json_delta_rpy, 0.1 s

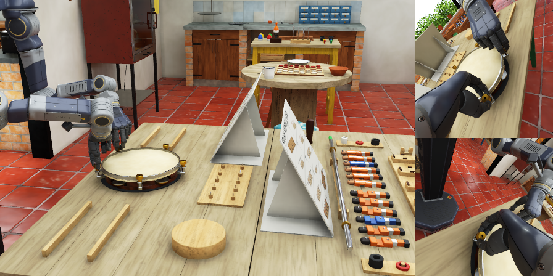R 476 -93 70, 0 0 -100, -53 85 0, 14, tips 15 32 124, 24 61 125, 6 61 125, -10 40 59, -21 40 53. L 477 85 70, 0 0 -100, -71 71 0, 14, tips 16 -32 124, 23 -60 125, 5 -61 125, -9 -40 59, -21 -40 53. Base. Camera 1114 -1414 654, -18 93 -33, 98 19 -1

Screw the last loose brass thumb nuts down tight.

{"right": {"position": {"x": -0.1, "y": 0.0, "z": -0.3}, "rotation": {"roll": 0.0, "pitch": 0.0, "yaw": -11.5}, "grip": 0.00}, "left": {"position": {"x": -0.2, "y": 0.4, "z": -0.2}, "rotation": {"roll": 0.1, "pitch": 0.0, "yaw": -11.5}, "grip": 0.00}}
